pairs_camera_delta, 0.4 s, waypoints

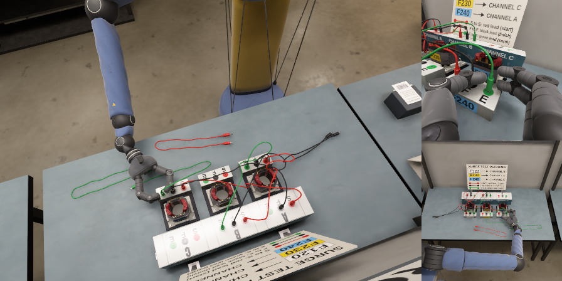R -175 201 949, 63 72 -29, -77 53 -35, 19, tips 0 -22 159, 15 20 160, -15 20 160. Base. Camera 992, -5 -46 -89

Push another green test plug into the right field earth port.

position x=+0 y=-1 z=-1 rotation rx=+0.1 ry=-0.1 rz=+0.1 grip=-1 thumb thumb_x=+0 thumb_y=+0 thumb_z=+0 index index_x=+0 index_y=-1 index_z=+0 | base forward=+0 left=+0 turn_left=+0.0
